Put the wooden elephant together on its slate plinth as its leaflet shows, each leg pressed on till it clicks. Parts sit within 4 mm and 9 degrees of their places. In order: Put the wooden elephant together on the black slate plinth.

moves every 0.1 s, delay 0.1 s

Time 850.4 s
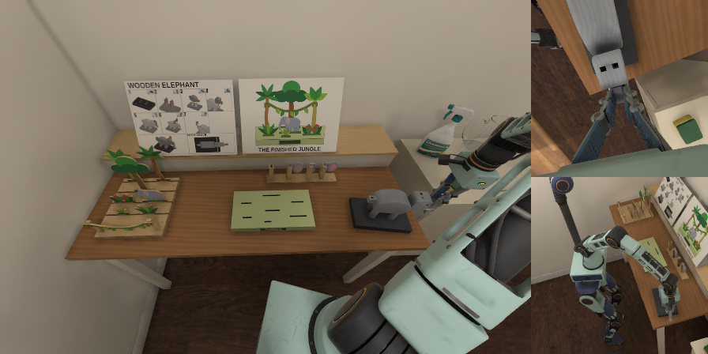C551 R647647344500600499511501599015e592530294

hold
hold
hold
hold
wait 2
R500490500
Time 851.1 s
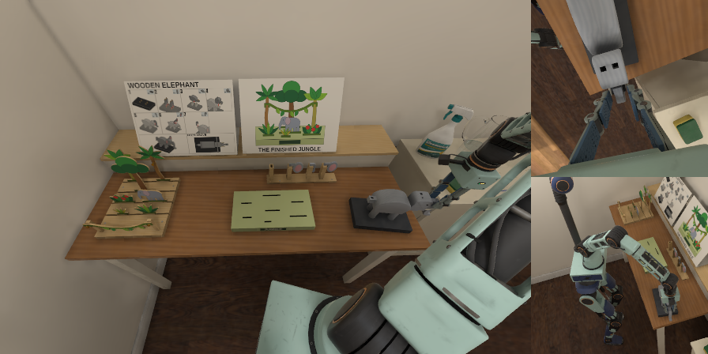C551 R647647344500600499511501599033e592530294

R499480501
R494472502500502500500
R486471505500506500500
R470478513500515500500
R456486519500525500500
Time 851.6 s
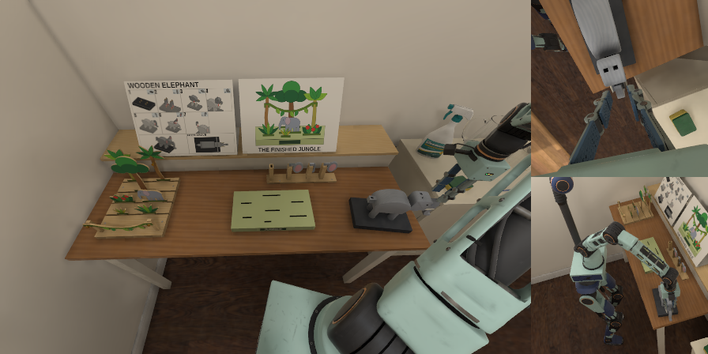C551 R642635346500600500518500598033e585523292

R451495521499532500500
R454500520499536500500
R455504520500538500500
R455505520500538500500
R455505519499538500500
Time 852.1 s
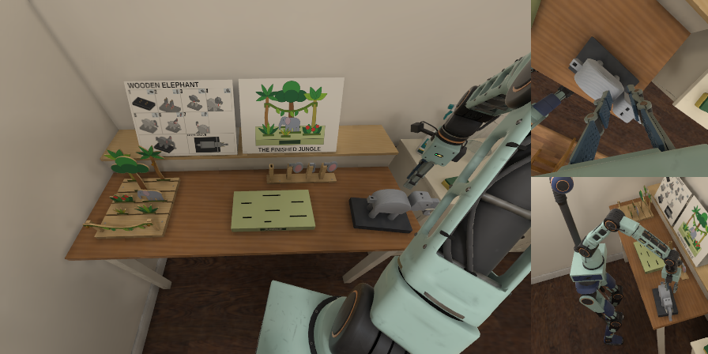C551 R617634357501600499572500569033e569518299

R455506520499539500500e470501518
R456506520499538500500
R455506520499538500500
R457505519499538500500
R456505520499538501500
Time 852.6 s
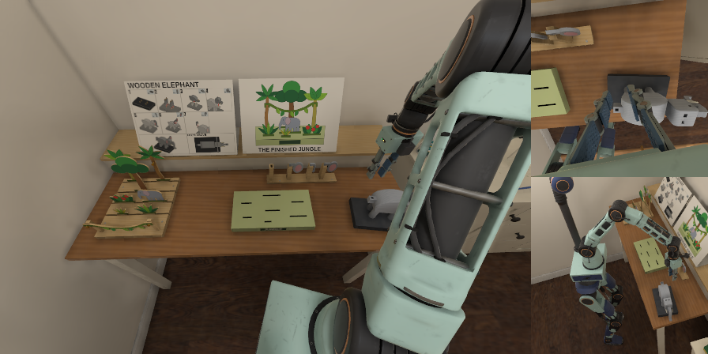C551 R593637368501600497600499504033e554519307

R455505520499539501500
R457505520499538501500
R456505520499538501500
R456504520499538501500
R457504520499537501500
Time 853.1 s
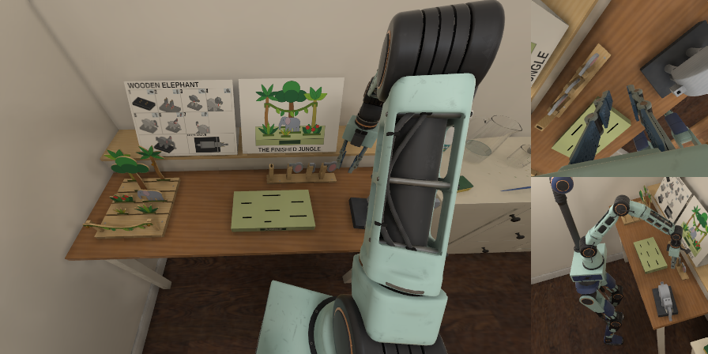C551 R569640379497600496577499437033e539524314

R457504521500537501500
R455505522500537501500
R454505521500535501500
R453508522500531501500e471516509
R456512522500524501500e473518510
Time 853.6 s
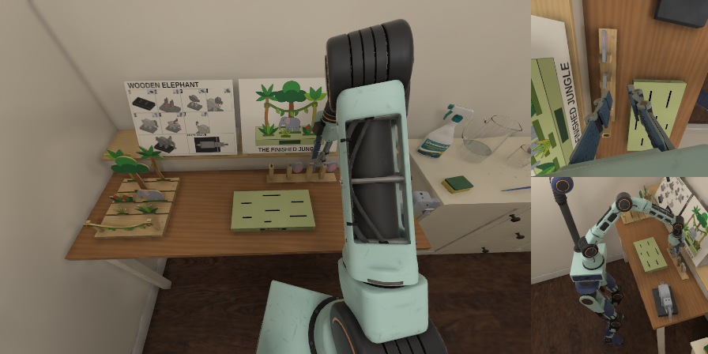C551 R545642391494600498520499402033e525531319

R470515515500513501500
R484516508
R495511503
R499504501501500500500
hold
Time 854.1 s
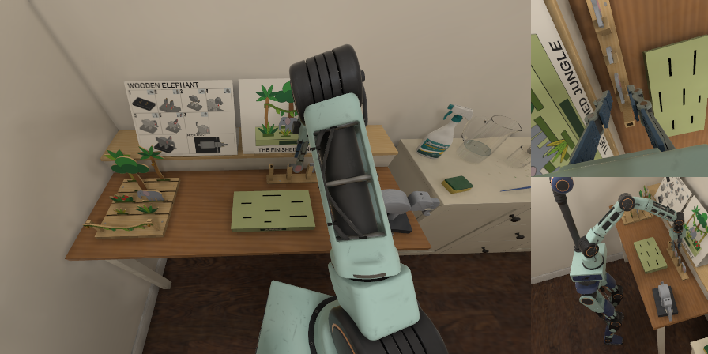C551 R534649397493600499503499400033e520536323

hold
hold
R501506499500500500497
R502512498500501500500
R502516498
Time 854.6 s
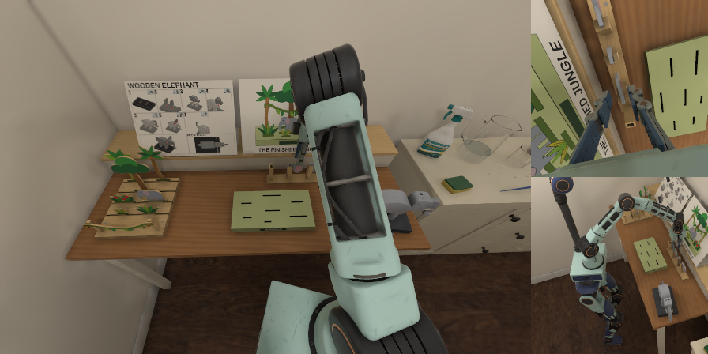C551 R534651396493600499503499400030e520537323

R500515499
R499514500
R499512501
R500507500
hold
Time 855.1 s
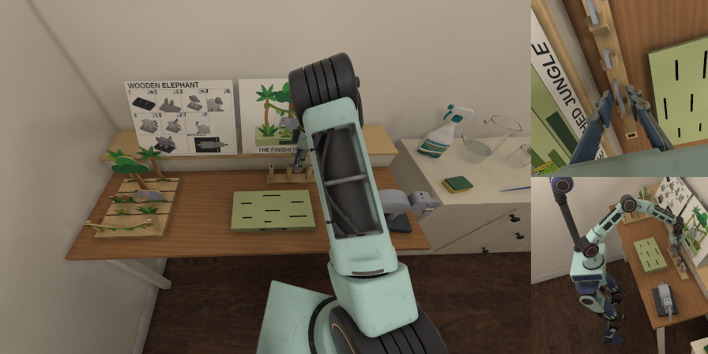C551 R534658396493600499502499400030e520540325

R500500500
R500500500500500500471
hold
hold
hold
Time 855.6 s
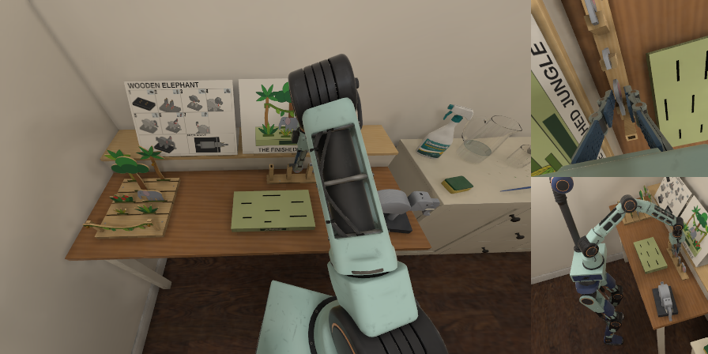C551 R534658396493600499502499400010e520540325

hold
hold
hold
hold
R501492499
R501483499
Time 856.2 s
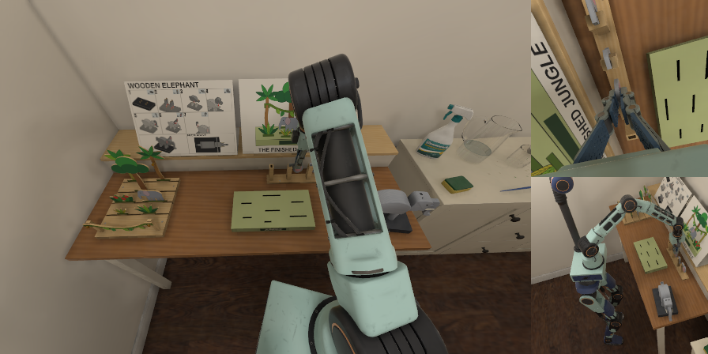C551 R534657396493600499502499400006e520540325

R504475498500499500500
R509470495500497500500
R521466489500492500500
R535465482500486499500
R546470478500480499500
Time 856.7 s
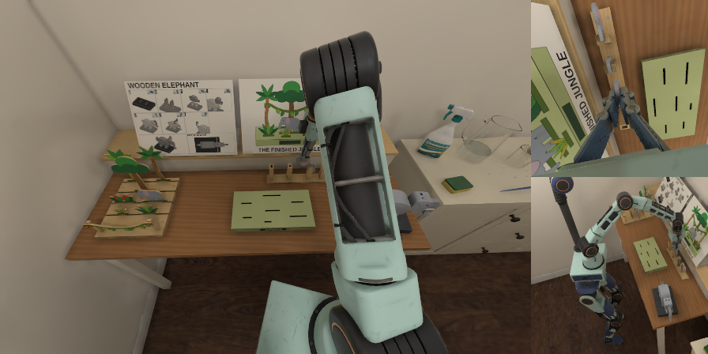C551 R543641391494600499514500401006e525529318

R553476475500475499500
R555483475499474499500
R557485475500474498500
R559488475500473498500
R557490476500474499500
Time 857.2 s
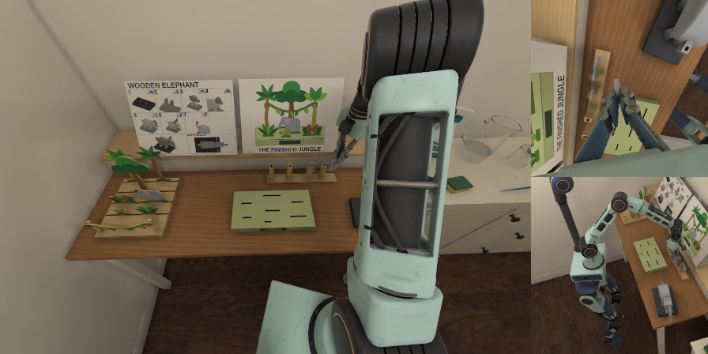C551 R573631377497600498559500419006e540519310

R558492477500474499500e525495491
R559493477501473499500
R559495477501473499500
R561496478501473498500
R561499479501474499500
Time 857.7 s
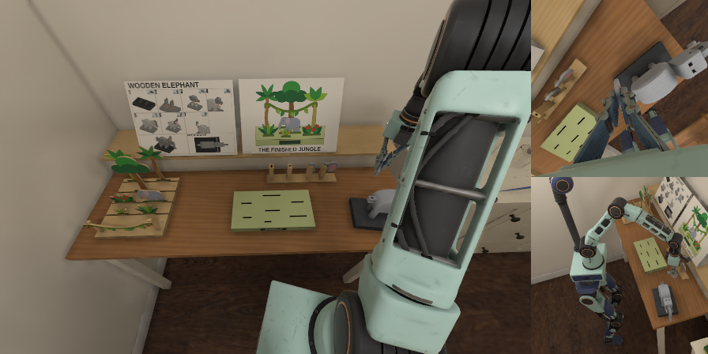C551 R605628365499600498590500457006e556518305

R561502479501475499500
R558507481501479499500
R550511485501485499500
R534515491501492499500
R517517496
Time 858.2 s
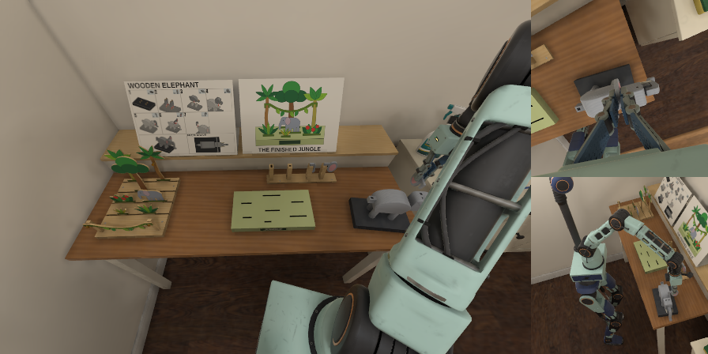C551 R632632355499600499599501489006e573524304

R505510499
hold
hold
R500500500
hold
R500502500500499500500
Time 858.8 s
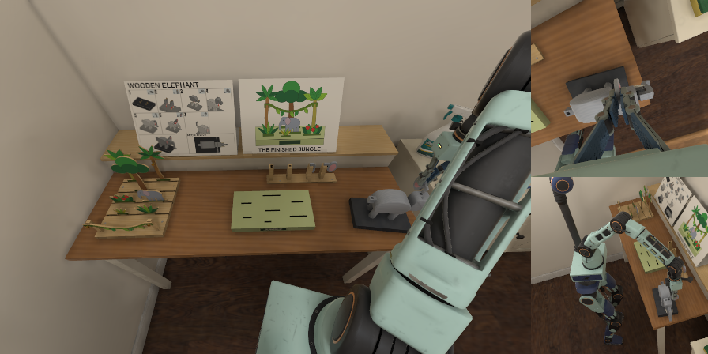C551 R634635355500600499599500489006e574525304

R501504500
R501505500
R500505500
R500505500
R500505500
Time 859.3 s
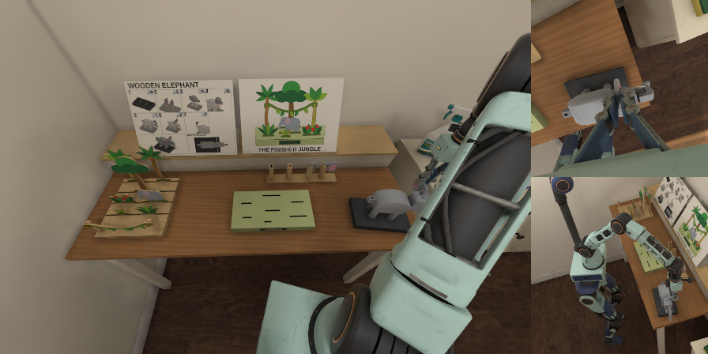C551 R634637355500600499599500490006e575526305

R500505500
R500505500
R500505500
R500504500
R500504500
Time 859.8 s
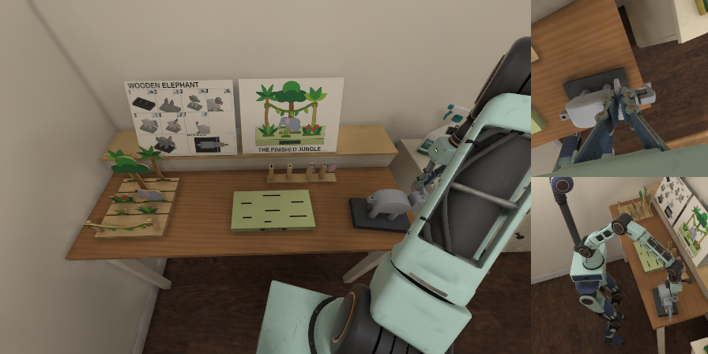C551 R634640355500600499599500490006e575527306

R500504500
R500503500
hold
hold
R500500500500500500517
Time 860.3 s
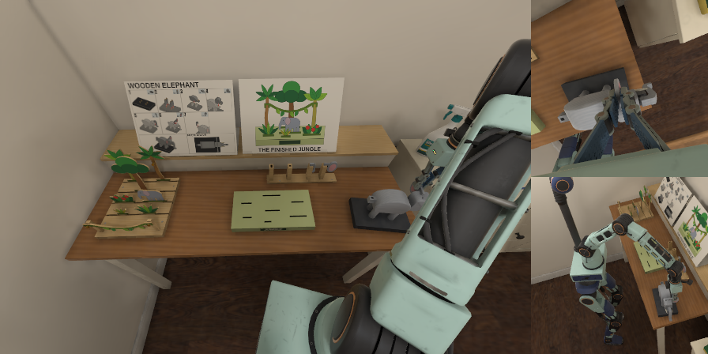C551 R634641355500600499599500490006e576528306

hold
hold
hold
hold
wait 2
R500491500
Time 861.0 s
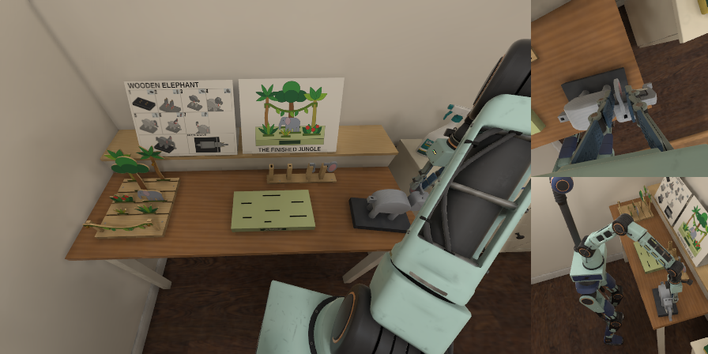C551 R634641355500600499599500490023e576528306

R500482500
R499476501
R495477503500498500509
R482480512500491500500
R468485521501483500500
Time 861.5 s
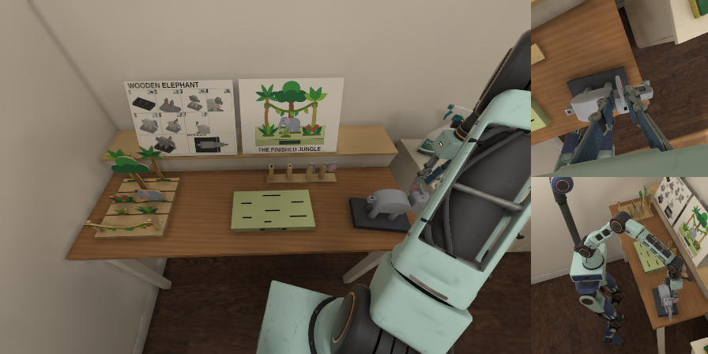C551 R632631356500600500600500492028e572523303

R461494526501474500500
R458500528501467501500e486498505
R457505529501464501500
R457507528501464501500
R458509527501464501500
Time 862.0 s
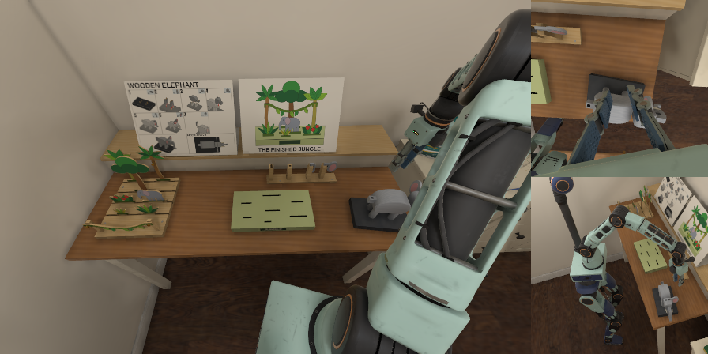C551 R611630371499600501589500546032e565522306

R458511528502464502500
R458513528502464502500
R458513527501464501500
R459514526501465501500
R460517525501466502500
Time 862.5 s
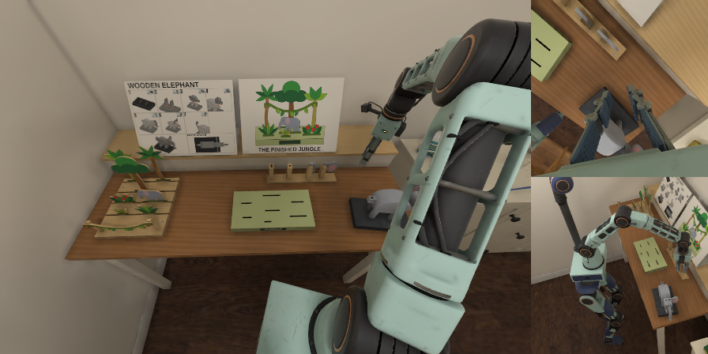C551 R588636386496600501540501592032e563527312

R461521524501469502500
R466523522500476501500
R477522514500487501500
R488518507501495501500
R497510502
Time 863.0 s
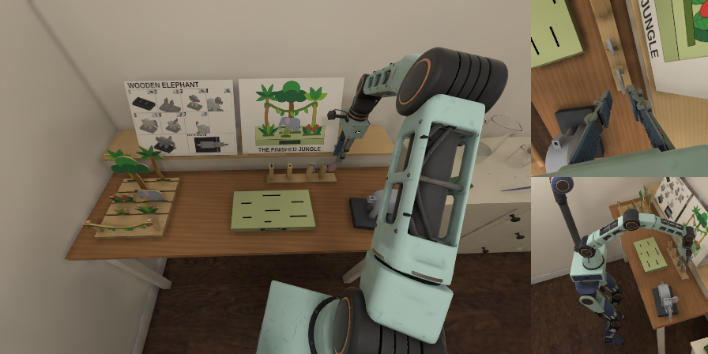C551 R572647396493600498498502600032e562537321

hold
hold
hold
R500507501500500500497
R500513501
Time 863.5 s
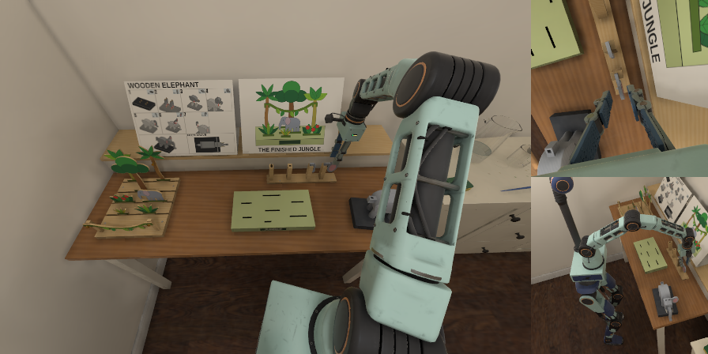C551 R571649397493600499498501600032e562538322

R499516501
R499515501
R499514500
R499513500
R500507500
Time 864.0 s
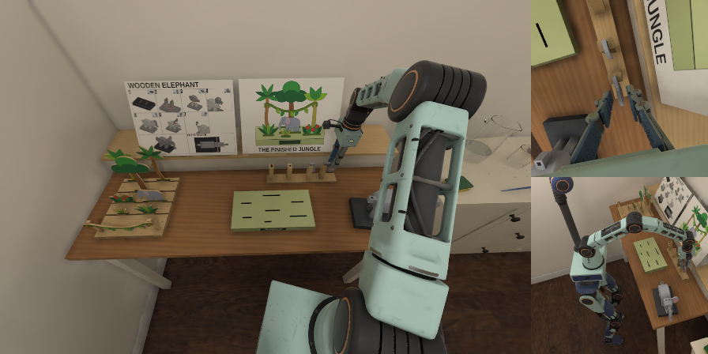C551 R571657397493600499497501600029e563542324

hold
hold
R500500500500500500471
hold
hold
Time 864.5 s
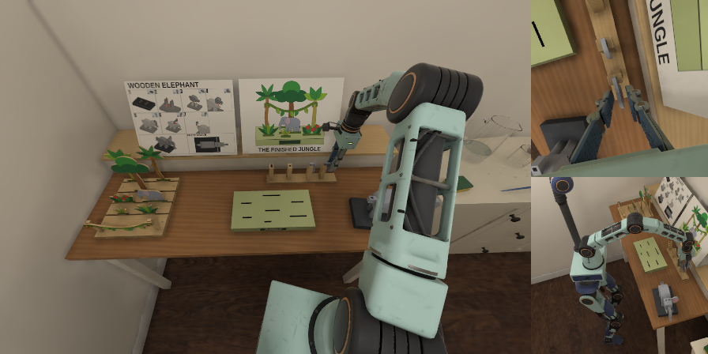C551 R571658397493600499497501600017e563542324

hold
hold
hold
hold
hold
R500492500
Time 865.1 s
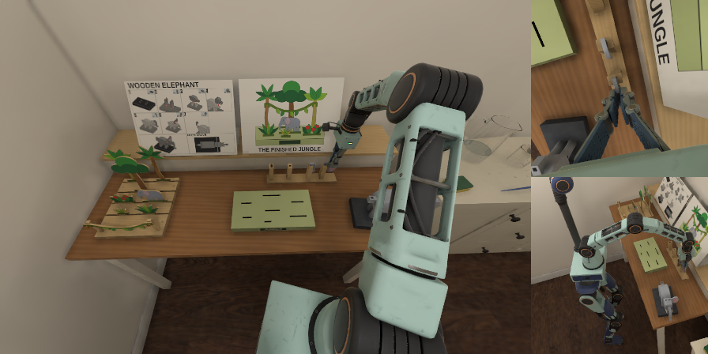C551 R571658397493600499497501600006e563542324

R501484499
R503477496500501500500
R507474492500503500500
R515470481499511500500
R524466470499520499500
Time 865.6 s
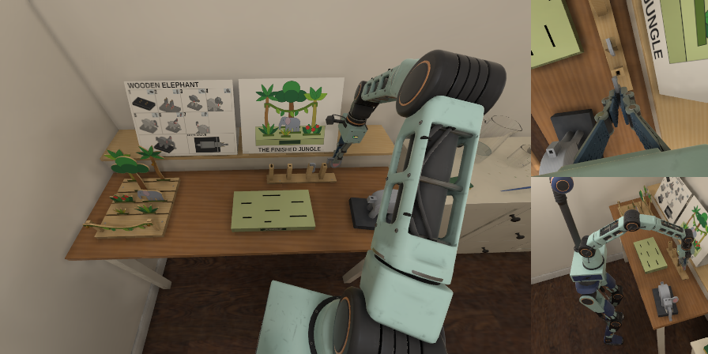C551 R574646393493600500505501600006e563533318

R530467462500528499500
R533471459499533499500
R538474457498536499500e494473471
R539478458498535499500
R541481458498536499500
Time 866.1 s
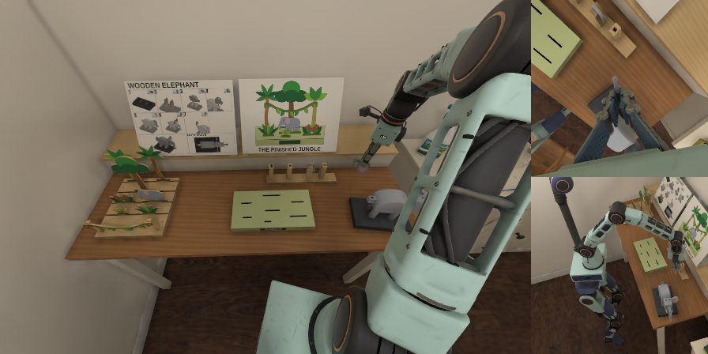C551 R593630371496600503561500579006e561516301

R543484457498536499500
R544487458498536499500
R546490459497536499500
R546496460497535500500
R547503462498534500500
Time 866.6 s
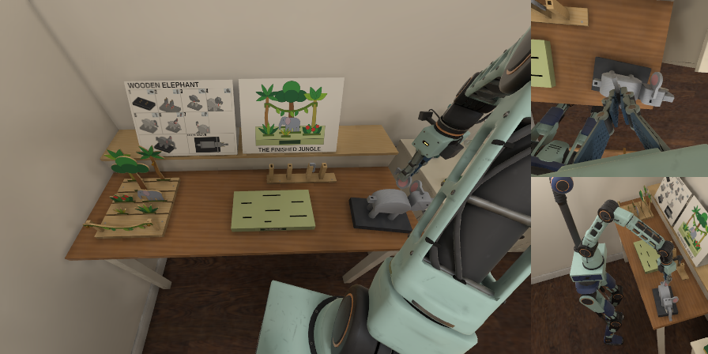C551 R617624348499600501598501522006e564512292

R543512467499528499500
R537520473499522499500
R522523484499511499500
R510521493
R502512498500500499500
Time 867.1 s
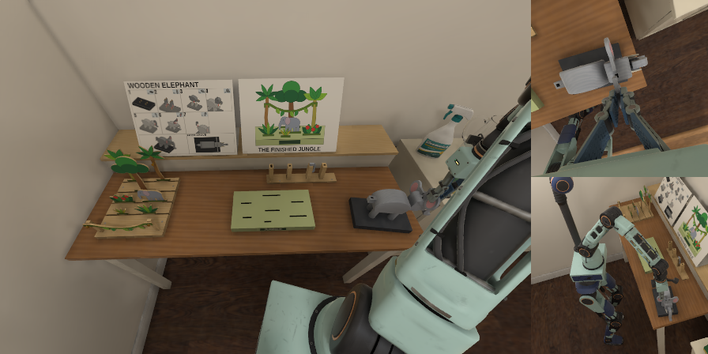C551 R632634336500600500599500489006e571516294

hold
R500500500500500500500
hold
hold
R500502500
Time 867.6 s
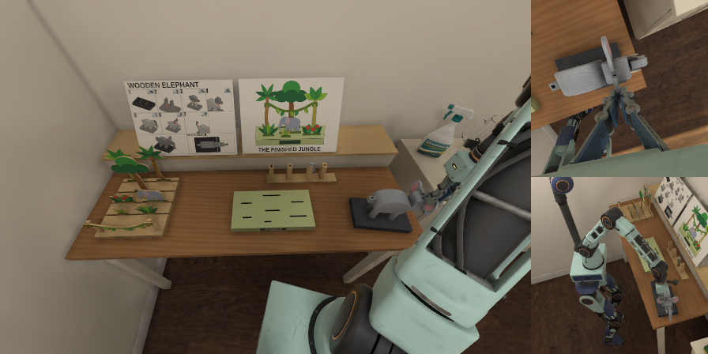C551 R632635335500600500599500489006e572516294

R500504500500499500500
R499505500
R499505500
R500505500
R500505500
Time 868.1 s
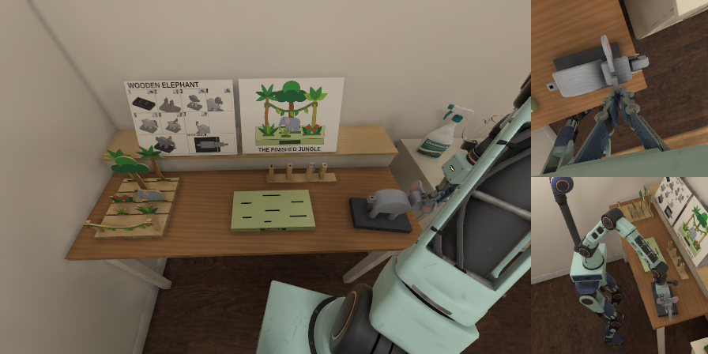C551 R632637336500600500600500490006e572517295

R500505500
R500505500
R500504500
R500505500
R500505500
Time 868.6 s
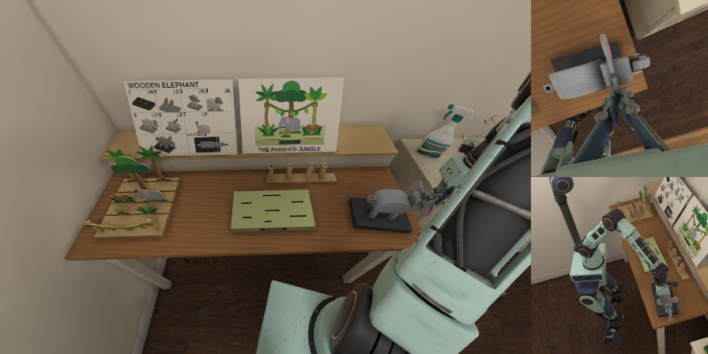C551 R632640335500600500600500490006e573518296

R500505500
hold
hold
hold
hold
R500500500500500500517
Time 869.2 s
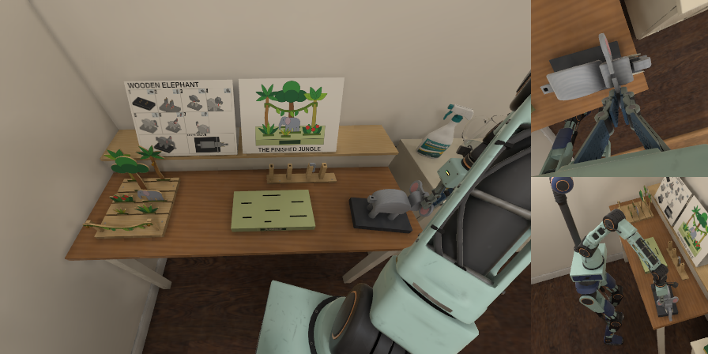C551 R632641335500600500600500490006e574519296

hold
hold
hold
hold
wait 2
R500491500
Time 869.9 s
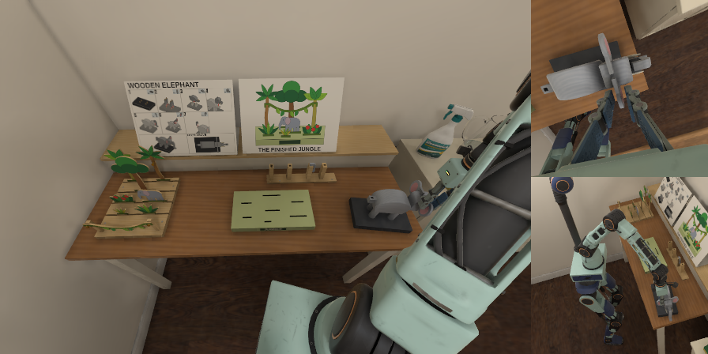C551 R632641335500600500600500490023e574519296

R500482500
R499476501
R496475503500501500500
R482480512500505500500
R467487523499511500500
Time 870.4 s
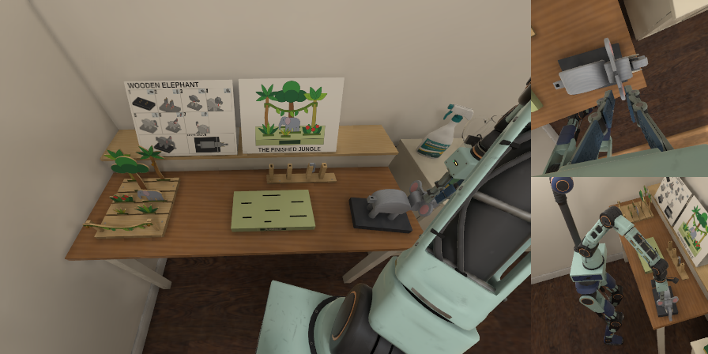C551 R629630338500600500599500487023e568514293

R456497531499518500500
R452506535499524501500
R451511535499527501500
R452512535499528501500e473507521
R451512535500528501500
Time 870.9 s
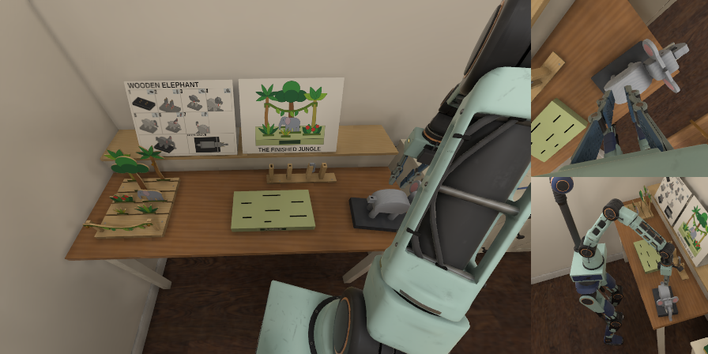C551 R604632356499600498584500446023e555515302

R452512535500527500500
R451512536500528501500
R452511535500528501500
R452511535500528501500
R451511536500528501500
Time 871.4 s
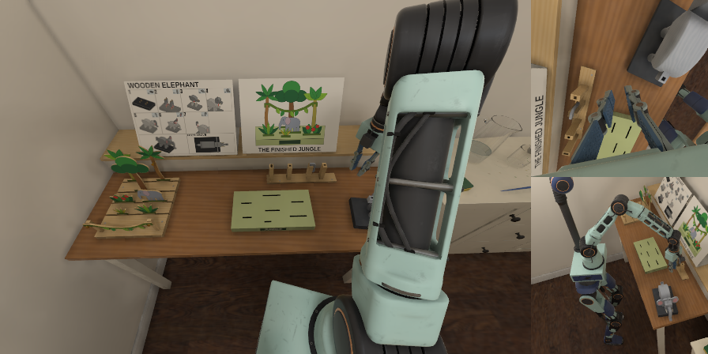C551 R578639376498600498546499411023e541522313

R453510536500527501500
R453511536500527501500
R456513533500522501500
R462515529501515501500
R476516519501508501500
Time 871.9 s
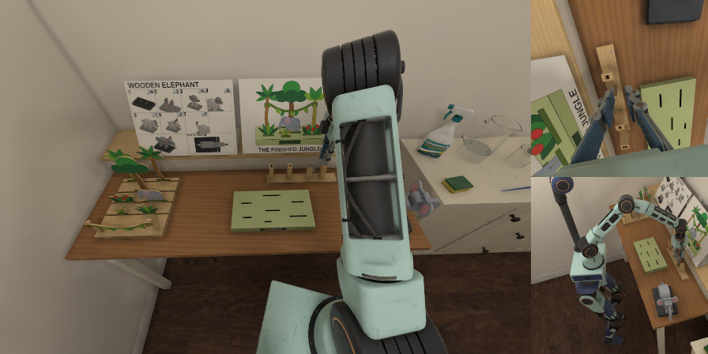C551 R554645394497600498505499400023e528534323

R489516509
R496511503501500500500
hold
hold
hold
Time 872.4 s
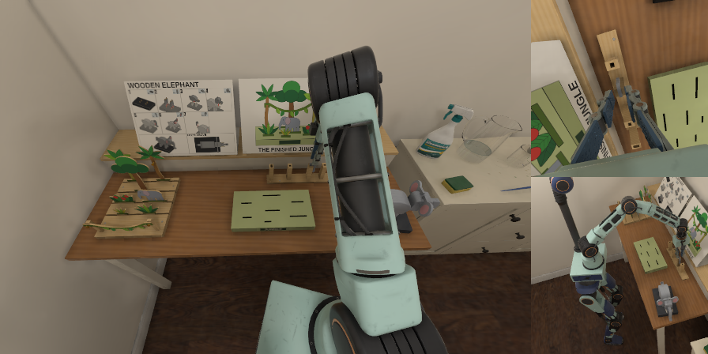C551 R551650397497600499502499400023e527537325

hold
hold
R501507500
R502513500
R502515500
R500512500
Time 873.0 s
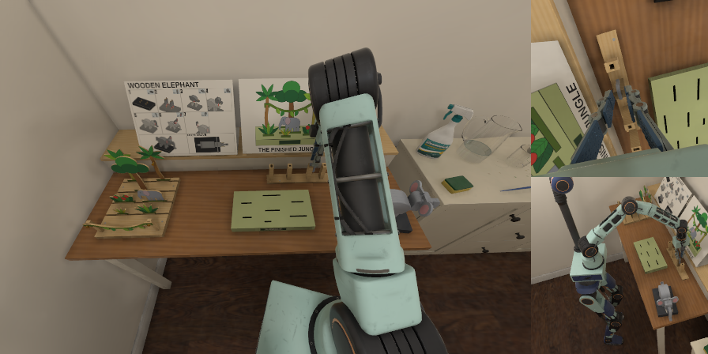C551 R551654396497600499503499400023e527539326

R500507499
hold
R500500500
R500500500500500500477
hold
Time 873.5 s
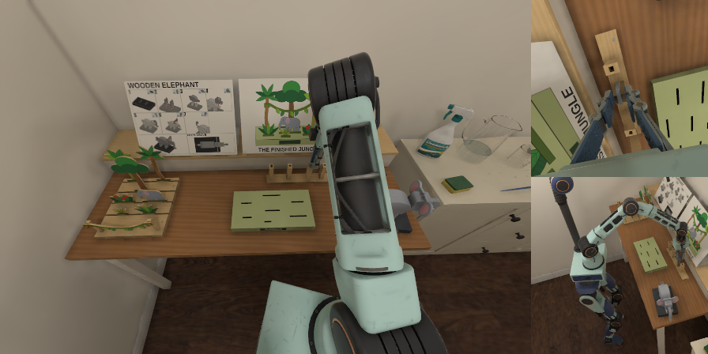C551 R551656396497600499502499400023e528540327

R500500500
hold
hold
hold
hold
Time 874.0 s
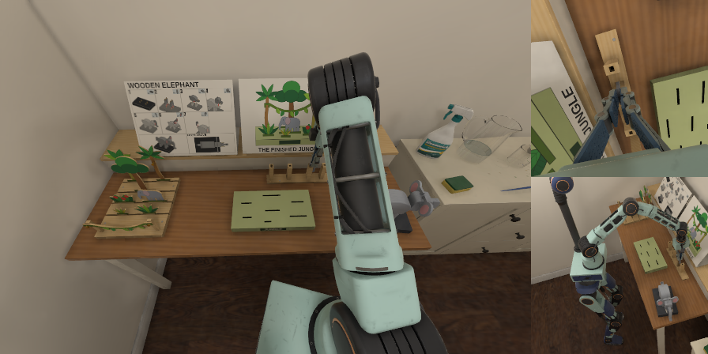C551 R551656396497600499502499400007e528540327

hold
R500492500
R501484499500499500500
R503480493501495500500e498486491
R506482486500490500500
R510485480500478500500
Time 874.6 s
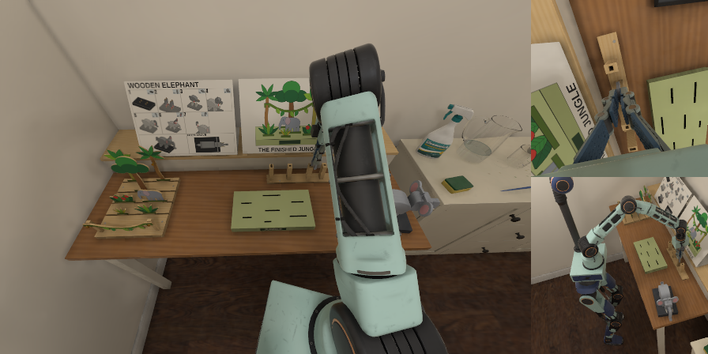C551 R553649393497600500510500401007e527534323

R514491476500468500500
R515494476500463499500
R514495478499462499500
R513496480499462499500
R514497480500462500500
